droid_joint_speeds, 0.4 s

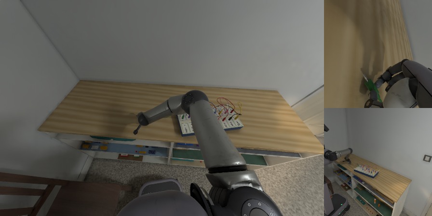R joints 96 4 44 85 45 39 -97, 536 64 9, 11 -19 -97, 86 51 0, 3, tips 15 27 91, 15 46 92, 6 37 53, -8 35 47. Torso joints 785. Base. Head -8 52. Camera 125 -11 670, 61 -9 -79, -14 -99 0

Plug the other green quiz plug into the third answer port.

[-0.03, -0.01, -0.01, -0.02, -0.03, -0.01, 0.02, 0.87, -0.003, -0.031, 0.006, -0.003, 0.034, 0.007, 0.000, -0.003, 0.004, 0.000, -0.003, 0.005, 0.000, 0.000, 0.000, 0.000, 0.00, 0.00]
